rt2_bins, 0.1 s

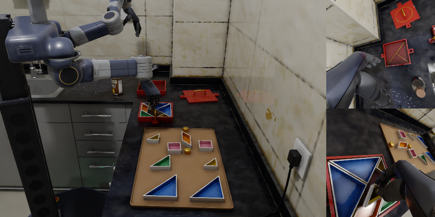R 509 3 61, -4 6 -100, 32 -94 -7, 0, tips 15 40 124, 23 53 125, 6 54 125, -10 43 56, -22 42 51. L 515 379 382, -38 0 -93, -93 0 38, 96, tips 15 12 123, 21 -106 124, 4 -106 125, -13 -107 122, -28 -104 102. Base. Camera 26 -1188 684, 37 81 -45, 91 -41 0

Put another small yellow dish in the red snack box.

0 128 128 123 126 128 128 255 128 128 128 128 128 128 128 128 128 128 128 128 128 128 128 128 128 128 128 128 128 0 128 128 128 128 128 128 128 128 128 128 128 128 128 128 128 128 128 128
